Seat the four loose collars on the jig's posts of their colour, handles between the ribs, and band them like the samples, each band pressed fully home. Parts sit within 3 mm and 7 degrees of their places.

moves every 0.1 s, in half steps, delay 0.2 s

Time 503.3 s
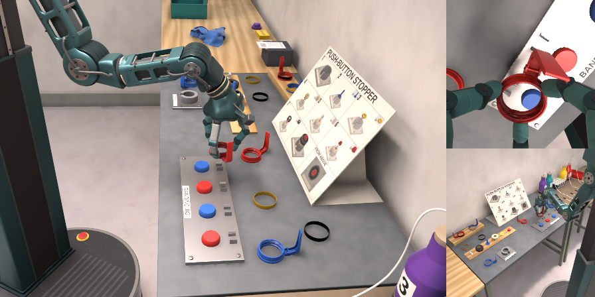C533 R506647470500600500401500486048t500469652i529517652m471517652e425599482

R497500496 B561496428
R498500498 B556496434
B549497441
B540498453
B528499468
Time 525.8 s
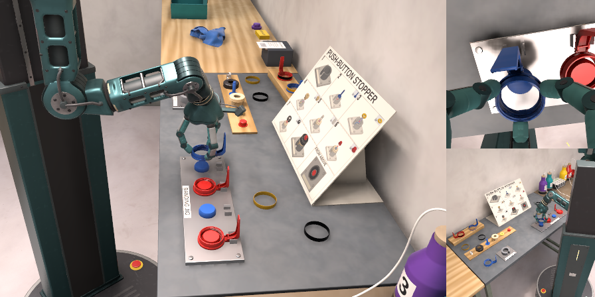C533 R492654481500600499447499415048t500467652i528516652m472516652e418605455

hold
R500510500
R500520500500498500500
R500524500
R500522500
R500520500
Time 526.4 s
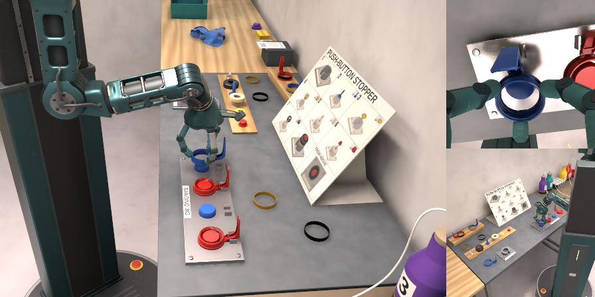C533 R492658481499600500448500415048t500467652i528516652m472516652e418605455

R500518500
R500516500
R500514500
R500510500
R500508500
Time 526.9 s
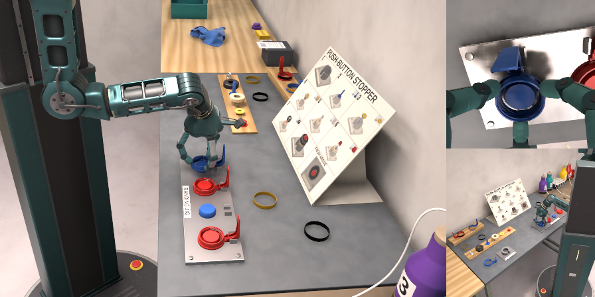C533 R492663481499600500448500415048t500467652i528516652m472516652e418605455

hold
R500502500
hold
hold
Rt500511497i486492495m514491495
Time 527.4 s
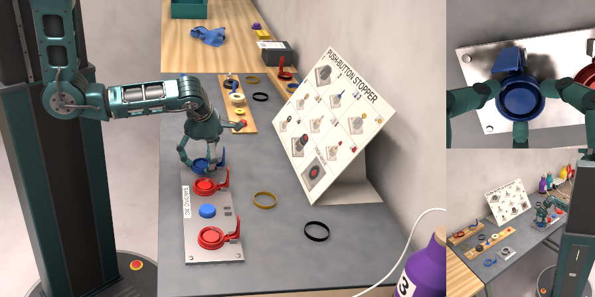C533 R492665481500600500448500415048t500467652i528516652m472516652e418605455

Rt500504499i495497499m505497499
Rt500499500i501500500m499500500
Rt500499500
Rt500498500i501501500m499501500
Rt500498500i502501500m498501500
Rt500497500i502501500m498501500
Rt500498500m498501500
Ri502501500
Ri502501500m499501500
R500496500t500497500i503502500m497502500
R500480500t500492500i507504500m493504500
R500462500
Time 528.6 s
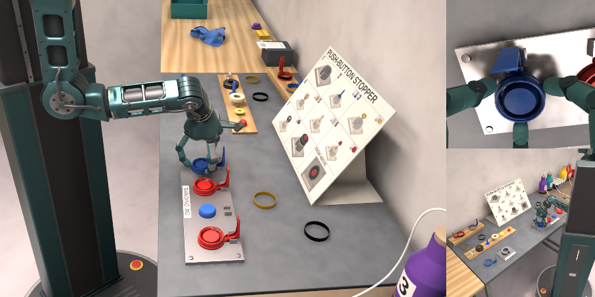C533 R492665481500600500448500415058t500462652i532519652m468519652e418605455

R500442500
R500432500
R500436500
R500448500
R500470500
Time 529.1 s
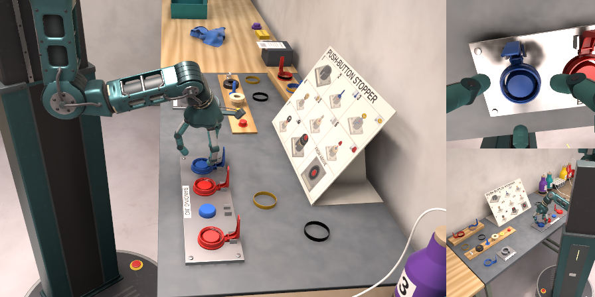C533 R492656481500600500448500415073t500455652i539522652m461522652e418605455

hold
hold
R500500500
B499500501
B497500506
B491500517
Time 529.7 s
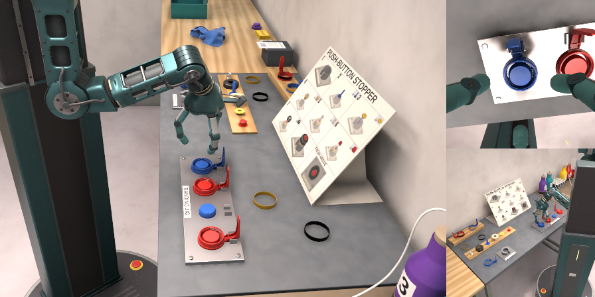C533 R492647481500600500448500415074t500454652i539522652m461522652e420605455

B485500530
B478499539
B473499547
B468499554
B465499561
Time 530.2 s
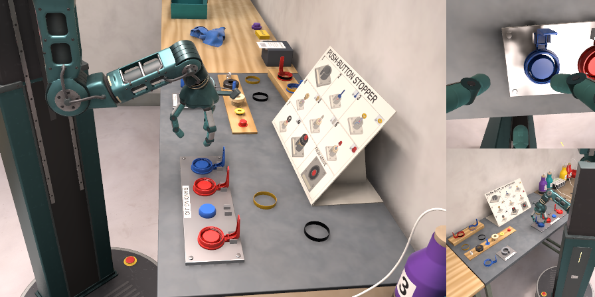C533 R487647492499600500456500410074t500454652i539522652m461522652e418605460

R498500500 B462498569
B461498575
B461498576
B461498575
B462498573
